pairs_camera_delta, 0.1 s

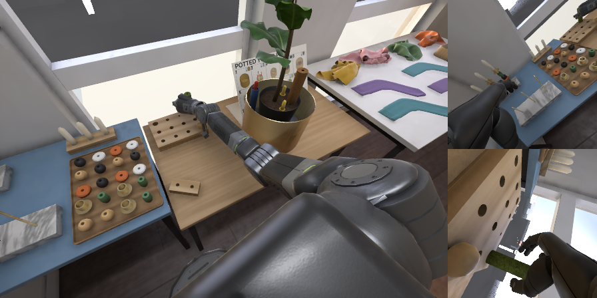R -168 -214 875, -3 -49 87, -100 1 -3, 53, tips 15 13 124, 24 80 126, 7 81 125, -10 40 66, -21 39 59. L -548 211 258, -1 60 80, 36 74 -56, 96, tips 15 31 112, 21 -124 112, 4 -125 113, -13 -125 110, -29 -121 89. Base. Head -36 52. Camera 680, 2 -60 -80

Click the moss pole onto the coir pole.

R: position x=-2 y=-9 z=+18 rotation rx=-0.3 ry=+0.0 rz=+0.0 thumb thumb_x=-1 thumb_y=-1 thumb_z=+0 index index_x=+0 index_y=+0 index_z=+0 ring ring_x=+0 ring_y=+0 ring_z=+0 little little_x=-1 little_y=+0 little_z=-1 | L: position x=+0 y=+0 z=+0 thumb thumb_x=+0 thumb_y=+0 thumb_z=+0 index index_x=+0 index_y=+0 index_z=-1 middle middle_x=+0 middle_y=+0 middle_z=+0 little little_x=+0 little_y=+0 little_z=+0 | base forward=+0 left=+0 turn_left=+0.0 | head pan=+0.1 tilt=+0.0
